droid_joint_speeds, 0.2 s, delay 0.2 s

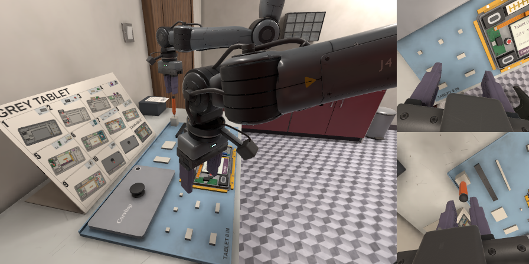R joints 2 2 -4 92 34 -95 90, 434 -279 177, 0 0 -100, -87 49 0, 24. L joints -24 8 -4 105 -38 -71 -1, 278 190 110, 9 -11 -99, -70 -71 2, 66. Torso joints 727. Base. Camera 254 511 395, 7 -88 -47, -100 -8 -1

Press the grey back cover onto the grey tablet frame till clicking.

[-0.04, -0.06, 0.23, 0.06, -0.89, 0.00, 0.66, 0.75, 0.00, -0.01, 0.01, 0.01, -0.02, -0.02, 0.00, 0.39, -0.003, 0.000, 0.000, 0.00]
